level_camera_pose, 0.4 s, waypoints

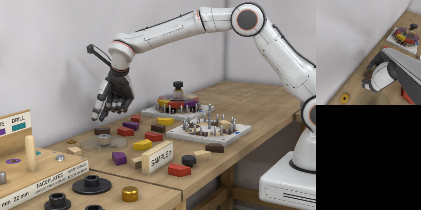R -215 432 1716, -46 88 -13, 26 27 93, 24, tips 22 35 177, 21 100 179, 9 62 105, -14 57 94, -30 55 84. Base. Camera 503, 0 22 97, 100 1 0
R446608679454588487526527593024t500500500i500500500m500500500r500500500l500500500 B500500500

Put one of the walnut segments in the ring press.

R450608679472596492482503598024t499500500
